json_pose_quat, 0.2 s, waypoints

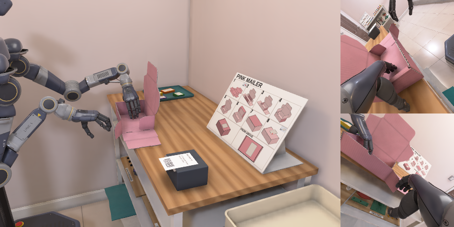R 397 -130 901, 39 -2 -92, 92 -6 39, 63, tips 15 8 125, 21 86 125, 4 86 125, -12 86 122, -27 86 110. L 589 118 867, 11 2 -99, 5 100 2, 96, tips 15 12 123, 21 -106 124, 4 -106 125, -12 -107 121, -28 -104 102. Base. Camera 300 -1234 1419, 33 86 -38, 93 -36 0
{"right": {"position": [0.397, -0.130, 0.901], "rotation": [0.145, 0.715, 0.670, 0.137], "gripper": 0.063, "thumb": [0.015, 0.008, 0.125], "index": [0.021, 0.086, 0.125], "middle": [0.004, 0.086, 0.125], "ring": [-0.012, 0.086, 0.122], "little": [-0.027, 0.086, 0.110]}, "left": {"position": [0.589, 0.118, 0.867], "rotation": [0.053, 0.024, 0.998, 0.009], "gripper": 0.096, "thumb": [0.015, 0.012, 0.123], "index": [0.021, -0.106, 0.124], "middle": [0.004, -0.106, 0.125], "ring": [-0.012, -0.107, 0.121], "little": [-0.028, -0.104, 0.102]}, "base": [0.000, 0.000, 0.000]}

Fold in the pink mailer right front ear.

{"right": {"position": [0.422, -0.137, 0.891], "rotation": [0.153, 0.714, 0.668, 0.144], "middle": [0.004, 0.087, 0.125], "little": [-0.028, 0.089, 0.109]}, "left": {"position": [0.587, 0.119, 0.855], "rotation": [0.044, 0.028, 0.998, 0.031], "middle": [0.006, -0.108, 0.127], "little": [-0.028, -0.104, 0.103]}}
